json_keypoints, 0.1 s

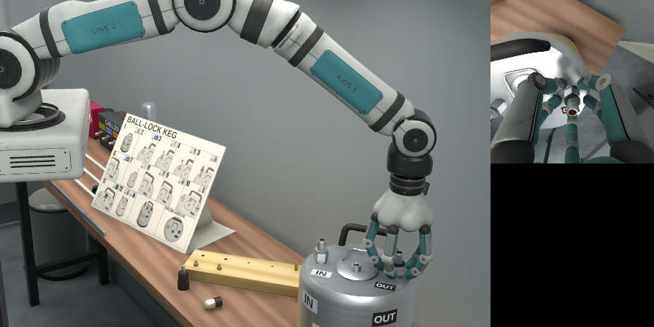R 715 -200 257, 0 -1 -100, -11 -99 1, 37, tips 0 -26 146, 25 -8 146, 16 21 146, -15 21 146, -25 -8 146. Base. Camera 252 -1190 859, 17 92 -36, 99 -17 2
{"arm": {"points": [715.0, -199.1, 377.0, 717.9, -171.6, 256.8, 711.7, -228.0, 257.2], "thumb": [0.0, -26.4, 146.4], "index": [25.1, -8.0, 146.4], "middle": [15.9, 21.3, 146.5], "ring": [-15.4, 21.2, 146.1], "little": [-24.8, -7.8, 146.3]}, "base": [0.0, 0.0, 0.000]}

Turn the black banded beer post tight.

{"arm": {"points": [714.9, -200.0, 377.9, 705.3, -173.8, 257.7, 724.6, -227.6, 258.1], "thumb": [0.0, -26.1, 145.6], "index": [25.1, -7.8, 146.2], "middle": [15.9, 21.1, 146.5], "ring": [-15.7, 21.4, 146.2], "little": [-24.7, -7.7, 146.4]}}
